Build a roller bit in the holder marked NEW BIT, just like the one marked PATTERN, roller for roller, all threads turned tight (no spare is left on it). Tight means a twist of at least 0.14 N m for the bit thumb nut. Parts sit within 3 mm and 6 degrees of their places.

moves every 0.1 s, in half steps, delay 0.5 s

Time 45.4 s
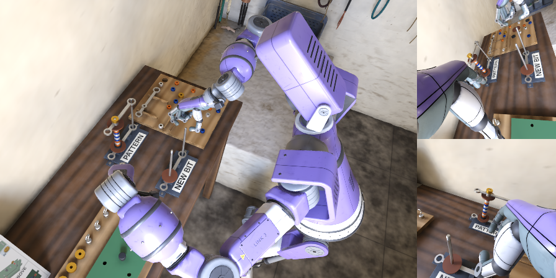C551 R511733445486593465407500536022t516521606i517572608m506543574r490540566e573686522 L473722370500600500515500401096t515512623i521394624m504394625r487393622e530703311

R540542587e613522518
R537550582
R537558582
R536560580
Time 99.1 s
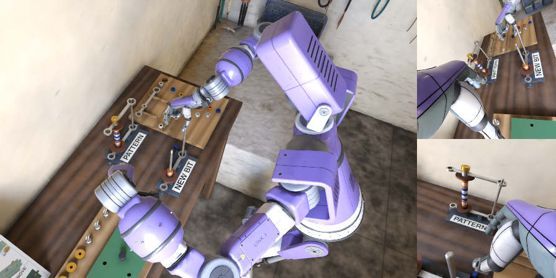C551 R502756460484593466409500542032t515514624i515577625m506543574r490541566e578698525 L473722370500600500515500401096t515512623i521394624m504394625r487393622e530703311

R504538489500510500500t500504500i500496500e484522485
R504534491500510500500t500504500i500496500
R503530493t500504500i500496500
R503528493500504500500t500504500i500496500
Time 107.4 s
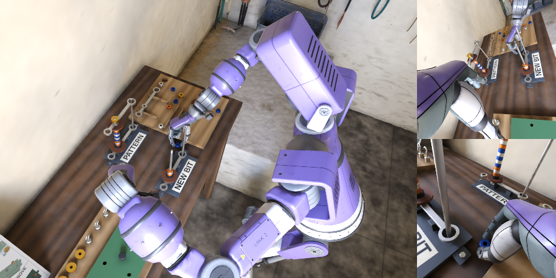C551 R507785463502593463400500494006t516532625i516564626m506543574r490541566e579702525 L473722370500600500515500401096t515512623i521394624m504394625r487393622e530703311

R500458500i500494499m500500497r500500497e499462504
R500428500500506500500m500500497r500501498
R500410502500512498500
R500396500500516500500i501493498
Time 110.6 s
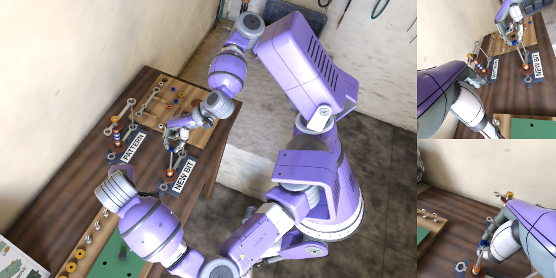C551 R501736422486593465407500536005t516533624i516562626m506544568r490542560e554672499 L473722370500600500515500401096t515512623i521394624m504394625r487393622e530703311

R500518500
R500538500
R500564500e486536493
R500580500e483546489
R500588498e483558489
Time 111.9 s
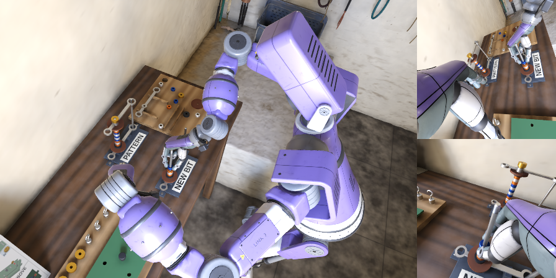C551 R501765421486593465407500536005t516533624i516562626m506544568r490542560e549690496 L473722370500600500515500401096t515512623i521394624m504394625r487393622e530703311

R500500500t500501500i500501500m500500501
Rt499486503i499517502m500500502r500499501
Rt499468501i499531500m500501503r500499503
Rt500462498i499536497m500501504r500499504
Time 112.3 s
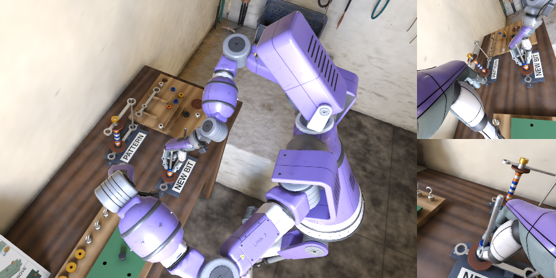C551 R501765421486593465407500536005t516533624i516562626m506544568r490542560e549691496 L473722370500600500515500401096t515512623i521394624m504394625r487393622e530703311

Rt501472497i501522497m500500502r500500504
Rt500484497i501514497m500499503r500500503
Rt500493498
hold
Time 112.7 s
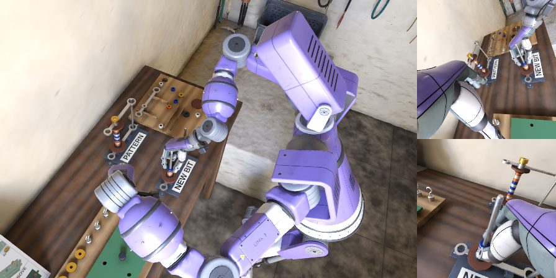C551 R501765421486593465407500536029t515518627i515579628m506544570r490541562e549691496 L473722370500600500515500401096t515512623i521394624m504394625r487393622e530703311

R500496500t500502501i500497501m500500501
R500480500t500508501i500492501
R500460500t500514501i500488501
R500434500t500513501i500490500e508448506
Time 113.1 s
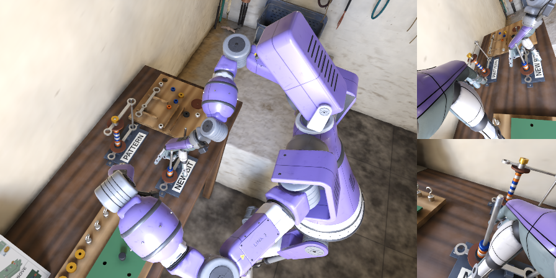C551 R501765421486593465407500536070t515489623i515605624m506543573r490540566e549691496 L473722370500600500515500401096t515512623i521394624m504394625r487393622e530703311

R500412500i500494498e512432506
R500400500i500493490e515432505
R501402504t500500497i501489482e523436509 Le502496498
R496420530500502498500t500504493i501490485e531450522
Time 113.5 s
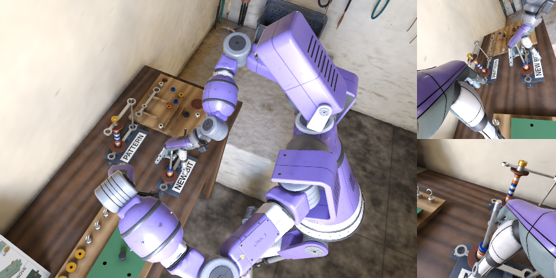C551 R501761421486593465407500536059t515495624i515595627m506543574r490540566e549688497 L473722370500600500515500401096t515512623i521394624m504394625r487393622e530703311

R492446557500506500500t500509486i501491492e539468538
R490476582500508500500t500510484i500491498e547490555
R487492599500510500500t500510488i500494499e552504560
R486500603500510500500t501510495i500496500e557508561
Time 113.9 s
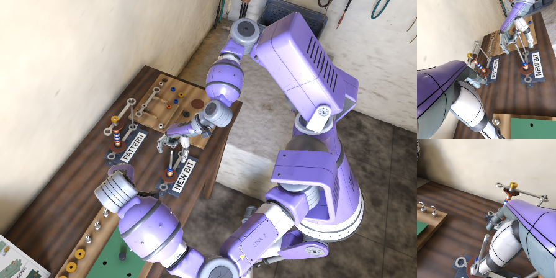C551 R501740422486593465407500537043t515504625i516581616m506543574r490540566e553674499 L473723370500600500515500401096t515512623i521394624m504394625r487393622e530704311

R487506607500510500500t500505499i500499500e558514557
R487504605500510500500t500500499i500496499m500500498r500500498e556514549
R486504603500510500500i500499500m499500500r499500500e554508541
R488510601502510500500t501502499m500500501r500500501
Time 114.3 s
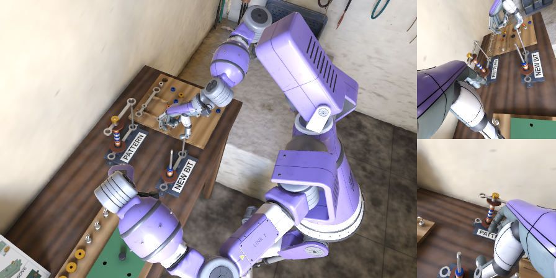C551 R499732438484593466409500542026t516516608i517570608m506543574r490540566e563670509 L473722370500600500515500401096t515512623i521394624m504394625r487393622e530703311

R488516603502510500500i500502500m500500501r500500501
R487528599500512500500t501504500i500501500
R486536595500512500500t500501500i500499499r500500499
R488548593500512500500t500501500i500497499m500500497r500500497e526522517
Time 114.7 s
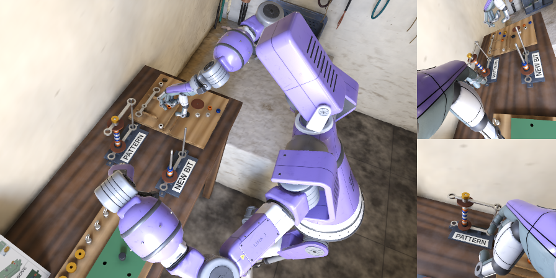C551 R496734461482593467412500548020t516520606i517568607m506543573r490540565e576672521 L473722370500600500515500401096t515512623i521394624m504394625r487393622e530703311

R489554589500514500500i500500501m500501500r500499500
R489556589500514500500i500501501m500500501r500500501
R491560586500512500500
R491558586502512502500
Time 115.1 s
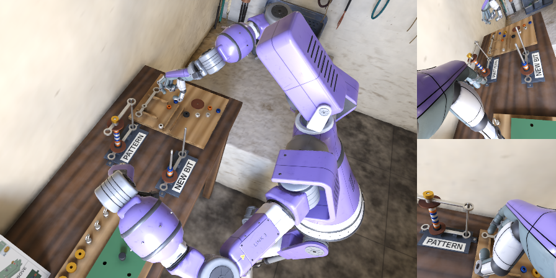C551 R493739483480593469417500555017t517524606i517569607m506543574r490540566e585678527 L473722370500600500515500401096t515512623i521394624m504394625r487393622e530703311

R491558586502514502500e498526502
R490558584500514500500e494522499
R488558585500514500500e491526498
R489558587500512502500e485528495
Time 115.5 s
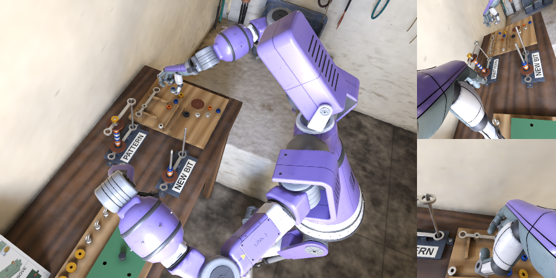C551 R491751503477593470422501563017t517524606i517569608m506543574r490540566e588684529 L473722370500600500515500401096t515512623i521394624m504394625r487393622e530703311

R490558584500512500500
R489554580500512500500
R490550576502512500500
R492538557502510502500
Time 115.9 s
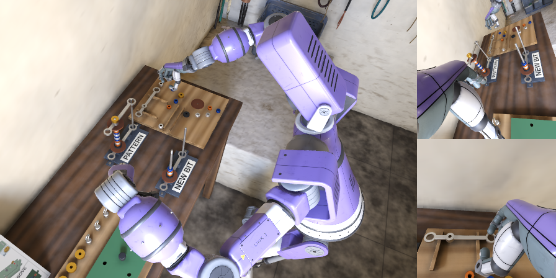C551 R489764522474593473429501571017t517524606i517569608m506543574r490540566e587690529 L473722370500600500515500401096t515512623i521394624m504394625r487393622e530703311

R496524538500506502500
R498512519
hold
R498500500
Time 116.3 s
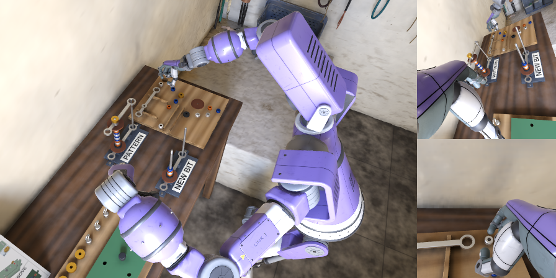C551 R487777540472593475435501576017t517524606i517569608m506543574r490540566e582697527 L473722370500600500515500401096t515512623i521394624m504394625r487393622e530703311

hold
R498502498
R490510492
R480520486
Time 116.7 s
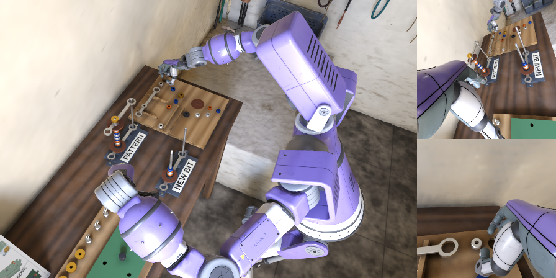C551 R486780545471593476437500578017t517524606i517569608m506543574r490540566e580699526 L473722370500600500515500401096t515512623i521394624m504394625r487393622e530703311

R480526486
R486526491
R495520495
R498510498
hold
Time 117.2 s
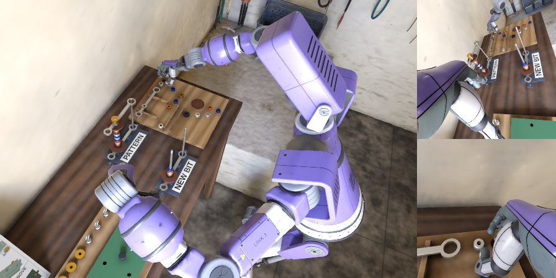C551 R484782544471593476437500578017t517524606i517569608m506543574r490540566e578701524 L473722370500600500515500401096t515512623i521394624m504394625r487393622e530703311

hold
hold
Rt500501501
Rt500502501i500498500
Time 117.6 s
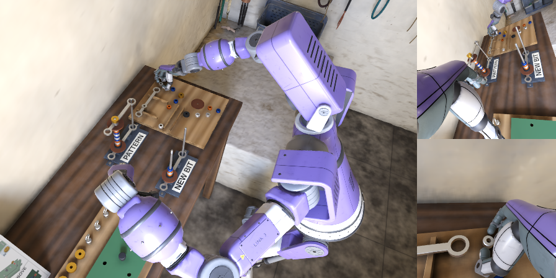C551 R482786542471593476437500578017t517524606i517568608m506543574r490540566e575704522 L473722370500600500515500401096t515512623i521394624m504394625r487393622e530703311

Rt500505500i500495500
hold
Rt500504500i500495500
Ri500495500
Rt500502500i500495500
Rt500503500i501495500
Rt500500499i500499499
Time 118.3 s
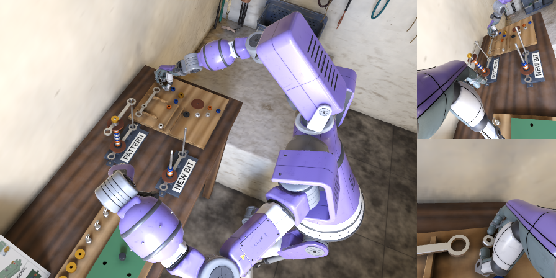C551 R482786542471593476437500578012t517527606i517565608m506543574r490540566e575704522 L473722370500600500515500401096t515512623i521394624m504394625r487393622e530703311

Rt500502499i500497498m500500497r500500497
hold
R500498500t501504499i501496499m500500497r500500497
R500482498t500503499m500500497r500500497
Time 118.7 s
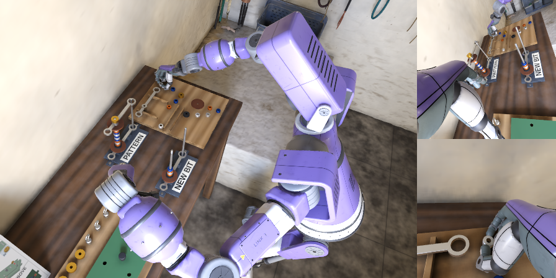C551 R482786542471593476437500578007t517530606i518561608m506543574r490540566e575704522 L473722370500600500515500401096t515512623i521394624m504394625r487393622e530703311

R501464494t500502499m500500497
R503448469500496500500t500501499i500497498m500500497r500500497
R505444439500492500500r500501498
R505442423500488500500t500500499r500501499
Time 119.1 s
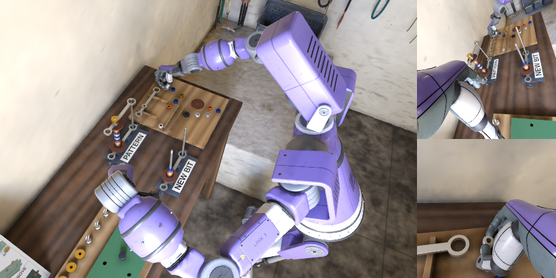C551 R482786542471593476437500578006t518531606i518561608m506543572r490540563e575704522 L473722370500600500515500401096t515512623i521394624m504394625r487393622e530703311

R506444417500488500500e514462509
R505446413500488500500i501496499r500500501
R505446413500488498500t500502500
R507448414500486498500t500502499i501496498m500501499r500500499
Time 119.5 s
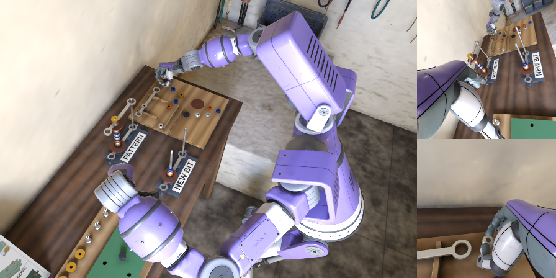C551 R482778538471593476436500577006t518531606i518561608m506543568r490541560e580698526 L473722370500600500515500401096t515512623i521394624m504394625r487393622e530703311

R507444410500486500500
R506448415500488498500r500501499e490472494
R505446413498488498500t499501499i500497498e486468491
R505448413498488500500i500497499r500500501e485468489
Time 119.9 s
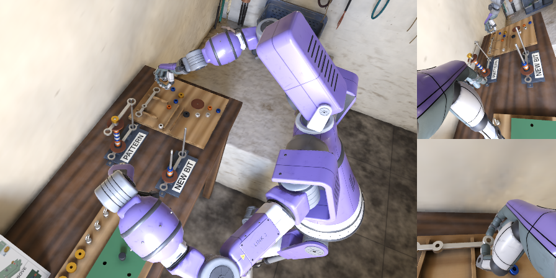C551 R484766519473593474430499571006t518531606i518560608m506543567r490541560e582691527 L473722370500600500515500401096t515512623i521394624m504394625r487393622e530703311

R505446413500486500500m500500501e482466485
R509448412500486500500
R512456409500488498500
R516464408500488498500
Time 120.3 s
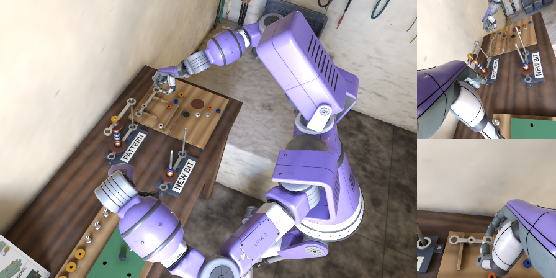C551 R485754500476593472423500564006t518531606i518561608m506544567r490542559e581685526 L473722370500600500515500401096t515512623i521394624m504394625r487393622e530703311

R521470403500486500500e472474476
R527482402498486500500
R532490403498488500500
R535498402500488498500
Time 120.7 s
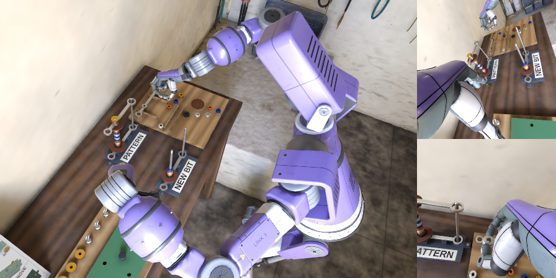C551 R487742480479593469417500556007t517531606i518561608m506544567r490542560e577679523 L473722370500600500515500401096t515512623i521394624m504394625r487393622e530703311

R536500404500488500500e459492462
R536504406500488500500e458490458
R532504407500488500500e457490454
R521504409500490500500
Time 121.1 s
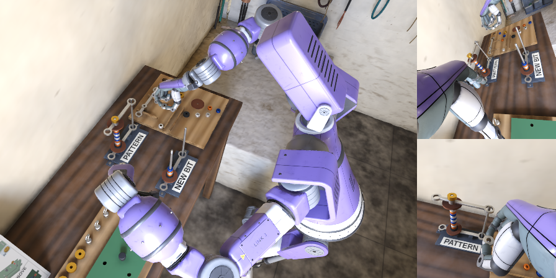C551 R492737459482593467412500548007t517531606i518561608m506544567r490542560e570675518 L473722370500600500515500401096t515512623i521394624m504394625r487393622e530703311

R506508419498494498500
R495512440
R491508461
R493504479
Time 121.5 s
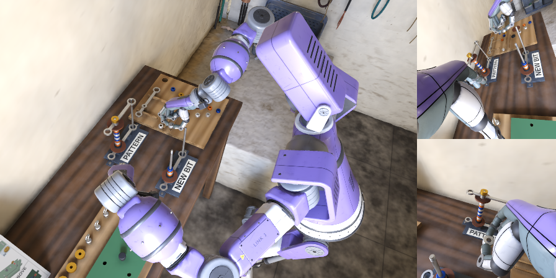C551 R500737438485593466408500540007t517531606i518561608m506544567r490542560e561673509 L473722370500600500515500401096t515512623i521394624m504394625r487393622e530703311

Rt501500500i501496498r500500501
hold
hold
hold
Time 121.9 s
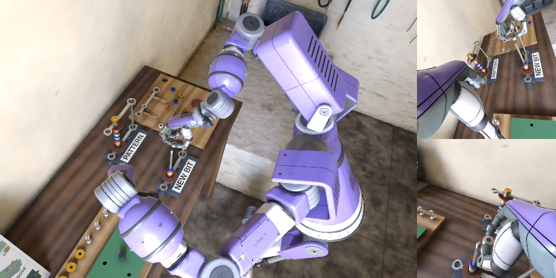C551 R501739422487593465407501537007t517531606i518561608m506544567r490542560e553675499 L473722370500600500515500401096t515512623i521394624m504394625r487393622e530703311

R500504502
R500508502e500498498
R498512502
R500512500
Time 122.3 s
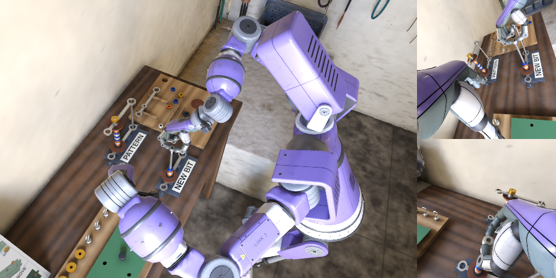C551 R500739420487593465407501537007t518531606i518560608m506544567r490542560e552675498 L473722370500600500515500401096t515512623i521394624m504394625r487393622e530703311

R500508500
hold
hold
hold
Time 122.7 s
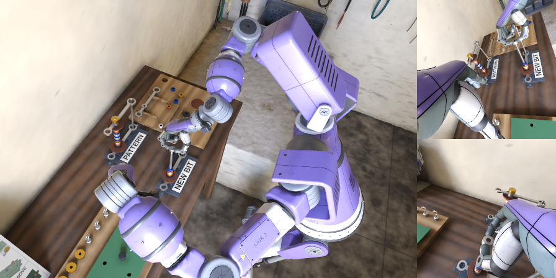C551 R500740421487593465407501537007t518531607i518560608m506544567r490542561e552675498 L473722370500600500515500401096t515512623i521394624m504394625r487393622e530703311

R500516500
R500536500
R500560500
R500576500e488546490
R500582500e487548489
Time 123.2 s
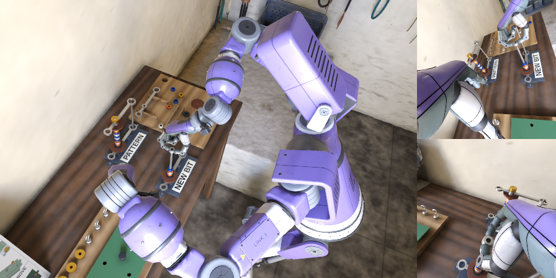C551 R500742421487593465407501537007t518531607i518560608m506544567r490542561e552676498 L473722370500600500515500401096t515512623i521394624m504394625r487393622e530703311

R500578500e490552490
R502560500e494544493
R500538500500500502500
R500520500
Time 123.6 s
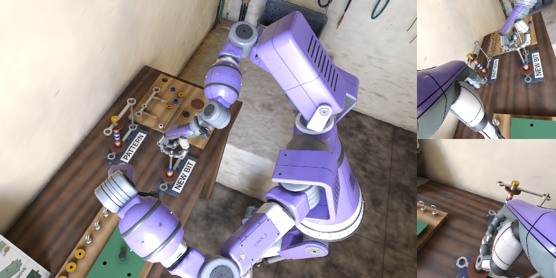C551 R500751421487593465407501537007t518531607i518560608m506544567r490542561e550684497 L473722370500600500515500401096t515512623i521394624m504394625r487393622e530703311

hold
hold
R500498500i500498499
R500496500i500499500
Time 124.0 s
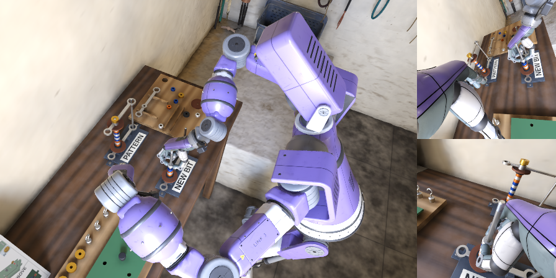C551 R500766421487593465407501537007t518530607i518560608m506544567r490542561e548693495 L473722370500600500515500401096t515512623i521394624m504394625r487393622e530703311

R500496500t500499500i500501500
R500492500t500498500i500501500
R500476500t500497500i500502499
R500456500t500497500i500502499
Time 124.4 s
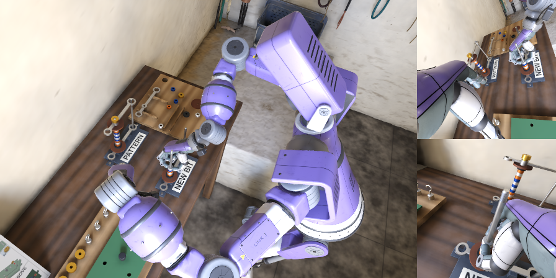C551 R500768421486593465407500537007t518531607i518560608m506544567r490542561e548694495 L473722370500600500515500401096t515512623i521394624m504394625r487393622e530703311

R500428500t499495500i499507500m500500501r500500501e505446505
R500406500t499497500m500499504r500499503e509430504
R500392500m500499505r500499504e515426505
R499392506m500500504e523430511
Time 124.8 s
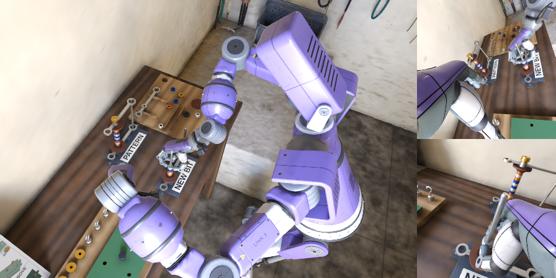C551 R500765421486593465407500537010t518528607i518562608m506544567r490542561e549692496 L473722370500600500515500401096t515512623i521394624m504394625r487393622e530703311

R499418533m500500503r500500502e535444529
R498444564
R498476591500498498500
R497494605
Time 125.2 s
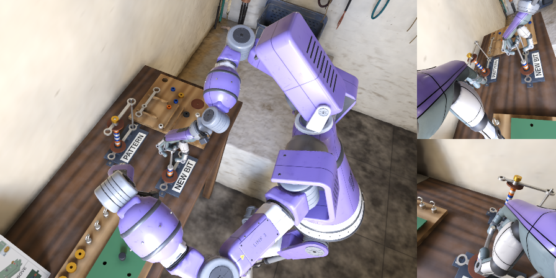C551 R500746421486593465407500537017t517524607i517569608m506543571r490541563e551679497 L473722370500600500515500401096t515512623i521394624m504394625r487393622e530703311

R496502612500498500500r500499501e573508570
R498504609
R498504609500498500500
R496510612
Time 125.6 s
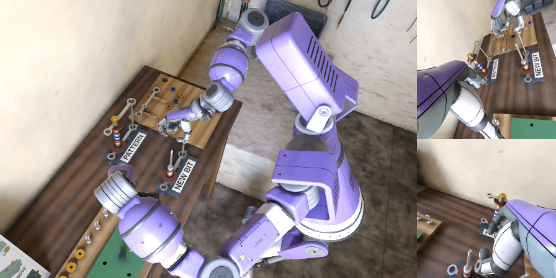C551 R500733433487593465407500536017t517524607i517569608m506543574r490541565e561671508 L473722370500600500515500401096t515512623i521394624m504394625r487393622e530703311

R496518612502498500500e566516539
R497526607e558516530
R496538601500498500500e548522524
R496552599500498500500
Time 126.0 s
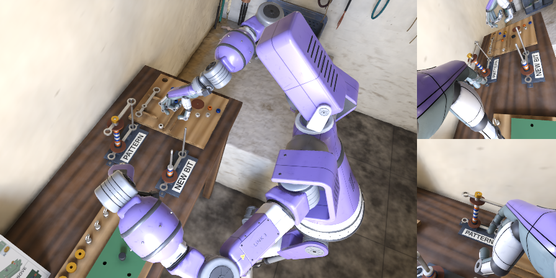C551 R500734460487593464406500535017t517524607i517569608m506543574r490540566e578674522 L473722370500600500515500401096t515512623i521394624m504394625r487393622e530703311

R497558595
R498562593500498500500
R498562591500496500500
R498562591e507522505
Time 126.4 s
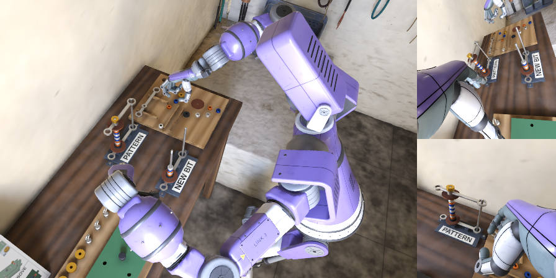C551 R499739481488593464406501533017t517524607i517569608m506543574r490540566e591679530 L473722370500600500515500401096t515512623i521394624m504394625r487393622e530703311

R497562589502498502500e500522502
R496562591502498502500
R496564593
R498564591500498500500
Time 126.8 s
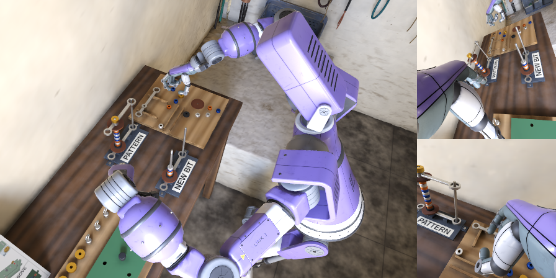C551 R498754504489592464405501531017t517524607i517569608m506543574r490540566e596686532 L473722370500600500515500401096t515512623i521394624m504394625r487393622e530703311

R497560587
R497556580502496500500
R500546564
R499530541
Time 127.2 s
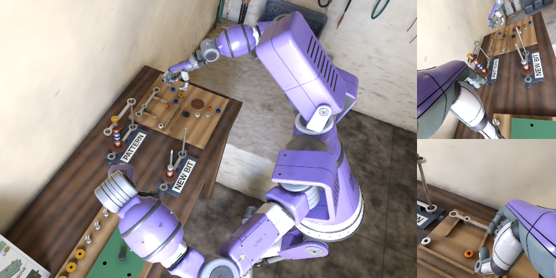C551 R498766521489593464405500530017t517524607i517569608m506543574r490540566e595693532 L473722370500600500515500401096t515512623i521394624m504394625r487393622e530703311

R499514521
hold
hold
hold
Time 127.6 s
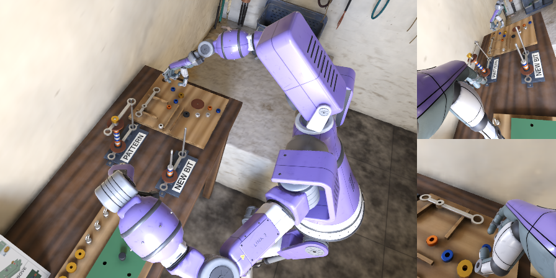C551 R498778538490593463404501528017t517524607i517569608m506543574r490540566e592706530 L473722370500600500515500401096t515512623i521394624m504394625r487393622e530703311

R497508488
R492518475
R492526475
R497526484
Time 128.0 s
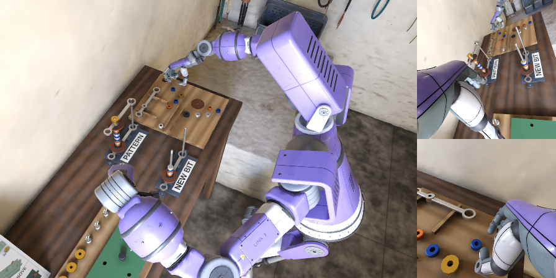C551 R498780541490593464404500528017t517524607i517569608m506543574r490540566e590708529 L473722370500600500515500401096t515512623i521394624m504394625r487393622e530703311

R499520494
R500512498
hold
hold
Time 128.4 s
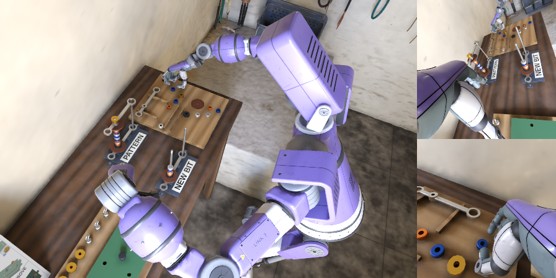C551 R496783537490593464404501528017t517524607i517569608m506543574r490540566e589709529 L473722370500600500515500401096t515512623i521394624m504394625r487393622e530703311

Rt500503500i500497500
Rt500505500i500495500
hold
Rt500503500i501495500
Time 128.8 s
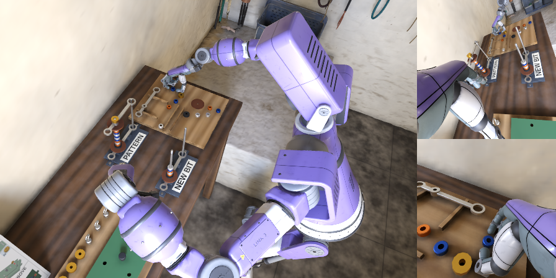C551 R496786536490593464404500528017t517524606i517569608m506543574r490540566e589711528 L473722370500600500515500401096t515512623i521394624m504394625r487393622e530703311

Rt500502500i501495500
Rt500502500i501495500
Rt500503500i500497500
Rt500500499i500498499r500500499
Rt500502498i500497498m500500497r500500497
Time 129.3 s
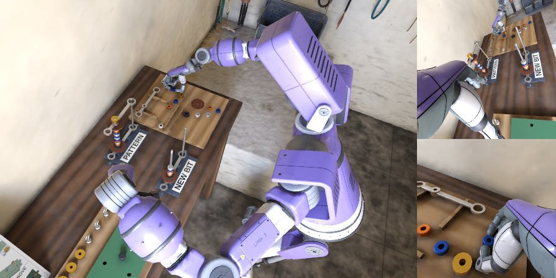C551 R496786536490593464404500528010t517529606i518564608m506543574r490540566e589711528 L473722370500600500515500401096t515512623i521394624m504394625r487393622e530703311

Rt500501498i500498498
R500496500t500502499i500497499m500500497r500500497
R500480500m500500497r500501498e503482505
R498462492r500501498e508466508
